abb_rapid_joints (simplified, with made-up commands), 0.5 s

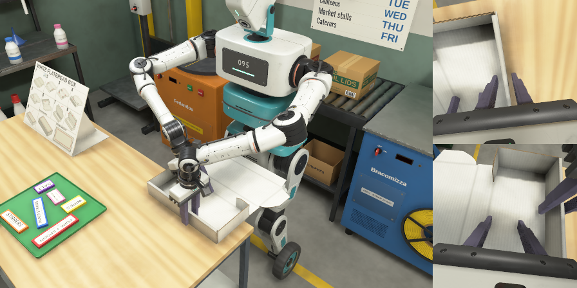R joints 82 22 -109 94 -88 40 -21, 436 54 839, 1 51 -86, 100 -2 0, 66. L joints 88 19 -109 69 99 -68 -44, 548 102 849, 0 -7 -100, 100 -3 0, 35. Torso joints 392. Base. Camera 1119 747 1784, -60 -54 -59, -66 75 -2
T_ROB_R: MoveAbsJ [82.2,22.2,-108.6,93.7,-87.5,40.0,-21.2], v10, fine, tool0;
T_ROB_R: g_MoveTo 65.7;
T_ROB_L: MoveAbsJ [88.1,18.8,-108.9,68.5,98.9,-68.2,-43.7], v10, fine, tool0;
T_ROB_L: g_MoveTo 35.0;
Set_torso [392.4];
Set_base [0.0,0.0,0.0];

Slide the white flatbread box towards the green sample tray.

T_ROB_R: MoveAbsJ [80.2,20.3,-106.8,86.4,-82.8,42.2,-28.6], v60, fine, tool0;
T_ROB_R: g_MoveTo 66.3;
T_ROB_L: MoveAbsJ [96.0,23.6,-107.2,75.2,102.3,-74.7,-42.6], v200, fine, tool0;
T_ROB_L: g_MoveTo 0.0;
Set_torso [391.2];
Set_base [0.0,0.1,0.0];
